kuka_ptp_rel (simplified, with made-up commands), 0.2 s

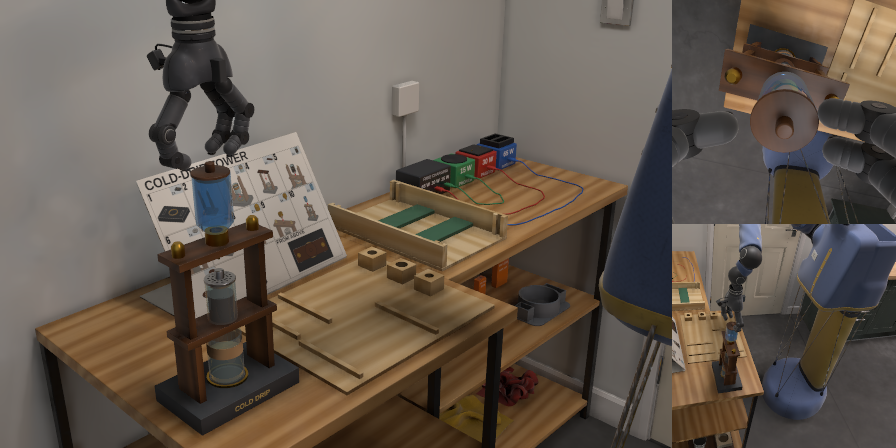R joints 117 -8 -112 82 -68 29 -97, 735 270 1187, 1 -1 -100, 13 -99 1, 58, tips 0 -44 159, 15 33 160, -15 40 160. Torso joints 808. Camera -163 981 1560, 62 -68 -39, -75 -66 -2

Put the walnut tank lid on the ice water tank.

PTP_REL {A1 1.15, A2 3.42, A3 2.31, A4 5.88, A5 1.60, A6 -4.44, A7 3.53}
GRIP(47.9)
SET_thumb({thumb_x 0.0, thumb_y 7.5, thumb_z -0.6})
SET_middle({middle_x 0.0, middle_y -5.4, middle_z 0.8})
